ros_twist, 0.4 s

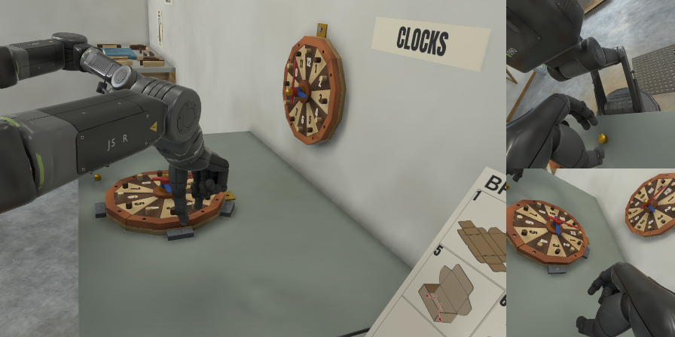R 414 -259 125, 0 0 -100, 64 77 0, 23, tips 15 20 125, 15 73 125, 7 43 74, -10 40 66, -21 39 60. L 276 174 42, 0 0 -100, 87 50 0, 34, tips 15 -21 124, 24 -69 125, 6 -71 125, -10 -41 66, -21 -39 59. Base. Camera 274 -843 455, 36 85 -39, 93 -37 5

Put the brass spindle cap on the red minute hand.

right_twist: {linear: {x: 0.000, y: 0.000, z: 0.000}, angular: {x: 0.00, y: 0.00, z: 0.00}}
right_gripper: {position: 0.023}
right_thumb: {thumb_x: 0.000, thumb_y: 0.000, thumb_z: 0.000}
right_index: {index_x: 0.000, index_y: 0.000, index_z: 0.000}
right_middle: {middle_x: 0.000, middle_y: 0.000, middle_z: 0.000}
right_ring: {ring_x: 0.000, ring_y: 0.000, ring_z: 0.000}
right_little: {little_x: 0.000, little_y: 0.000, little_z: 0.000}
left_twist: {linear: {x: 0.002, y: 0.003, z: -0.054}, angular: {x: 0.00, y: 0.00, z: 0.00}}
left_gripper: {position: 0.023}
left_thumb: {thumb_x: 0.000, thumb_y: -0.006, thumb_z: 0.000}
left_index: {index_x: 0.000, index_y: 0.009, index_z: 0.000}
left_middle: {middle_x: 0.000, middle_y: 0.015, middle_z: 0.000}
left_ring: {ring_x: 0.000, ring_y: 0.000, ring_z: 0.000}
left_little: {little_x: 0.000, little_y: 0.000, little_z: 0.000}
cmd_vel: {linear: {x: 0.000, y: 0.000}, angular: {z: 0.000}}
